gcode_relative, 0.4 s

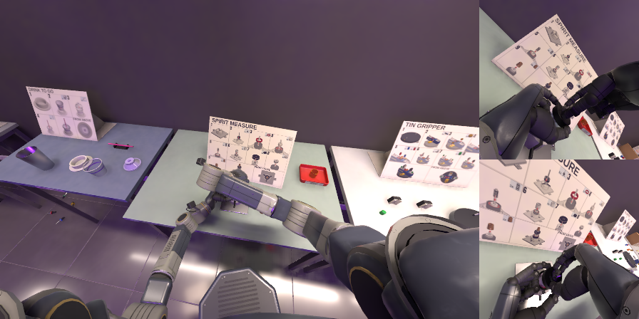R 466 -48 122, 0 0 -100, 58 -82 0, 25, tips 14 25 125, 24 64 125, 6 64 125, -10 43 56, -22 42 51. L 464 -45 96, -1 -100 0, -100 1 0, 28, tips 15 -17 124, 15 -74 125, 7 -45 62, -10 -43 56, -22 -42 50. Base. Head -9 50. Camera 109 -11 730, 64 -10 -76, -15 -99 0

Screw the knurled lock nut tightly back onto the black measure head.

T1 G91 G1 X0.5 Y0.0 Z-0.7 A0.0 B0.2 C31.6 S36.2
T1 M100 (thumb) 0.7 -1.6 0.0
T1 M100 (index) 0.0 6.5 0.0
T1 M100 (middle) 0.5 6.9 0.0
T1 M100 (ring) 0.2 -2.4 5.8
T1 M100 (little) 0.4 -2.1 4.6
T2 G91 G1 X0.1 Y0.4 Z-0.1 A0.0 B0.0 C0.0 S12.8
